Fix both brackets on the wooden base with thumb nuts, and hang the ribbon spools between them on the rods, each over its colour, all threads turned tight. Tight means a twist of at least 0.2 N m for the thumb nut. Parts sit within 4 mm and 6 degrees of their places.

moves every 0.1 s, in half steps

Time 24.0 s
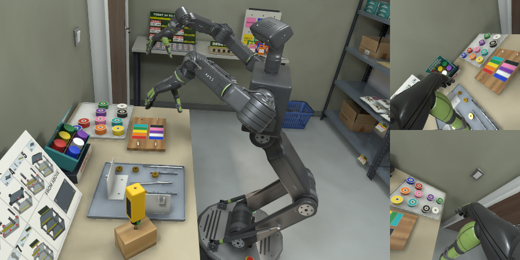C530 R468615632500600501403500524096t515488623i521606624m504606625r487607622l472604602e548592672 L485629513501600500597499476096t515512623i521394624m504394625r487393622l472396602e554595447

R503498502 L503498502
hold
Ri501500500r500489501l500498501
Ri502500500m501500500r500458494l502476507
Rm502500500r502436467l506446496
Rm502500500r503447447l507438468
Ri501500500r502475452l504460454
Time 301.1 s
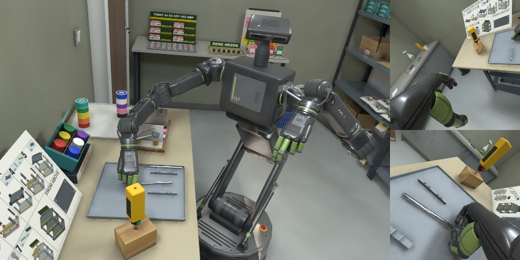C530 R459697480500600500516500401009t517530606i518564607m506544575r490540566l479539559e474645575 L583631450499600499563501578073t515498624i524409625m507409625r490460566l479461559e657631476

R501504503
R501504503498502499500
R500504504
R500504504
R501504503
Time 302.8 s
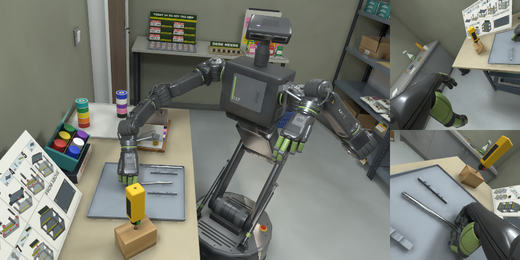C530 R459698479500600499515499401005t517533607i518561608m506544575r490540566l479539559e475646574 L583631450499600499563501578073t515498624i524409625m507409625r490460566l479461559e657631476

Rt500503500i501494500
hold
Rt500497500i500495500
Rt500498499i500499499
Rt500501498i500498498m500500498r500500499
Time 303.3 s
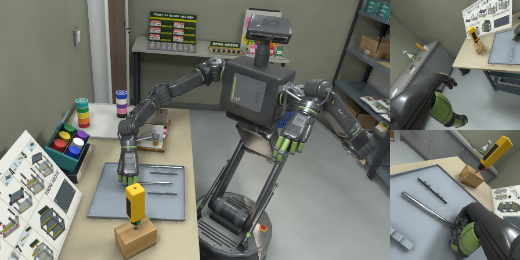C530 R459699479500600499515499401002t518533607i519556608m506544575r490540566l479539559e475646575 L583631450499600499563501578073t515498624i524409625m507409625r490460566l479461559e657631476

Rt501505497i501496497m500500497r500500497l500500498
Rt501506497i501494497m500500497
Rm500500497r500500497l501500497
R501500503m500500497r500500497
Rt500505499m500500497r500500497l501501497
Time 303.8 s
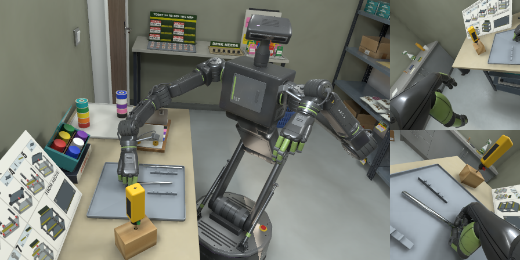C530 R459699480500600500515500401000t518535605i519555607m506544571r490540562l479539556e475646575 L583631450499600499563501578073t515498624i524409625m507409625r490460566l479461559e657631476

Ri501495498m500500497r500500497
Rm500500497r500500497l500500498
Rm500500497l500500498
Rm500500497r500501497l500500498
hold
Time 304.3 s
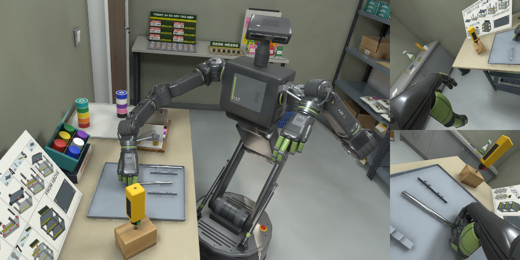C530 R459699480500600499515499401000t518535605i519555607m507544566r490540559l479540553e475646575 L583631450499600499563501578073t515498624i524409625m507409625r490460566l479461559e657631476

Rm500500497l500501499
hold
R501500503m500501498r499501499l500501499
hold
hold
Rr500501499l500501499
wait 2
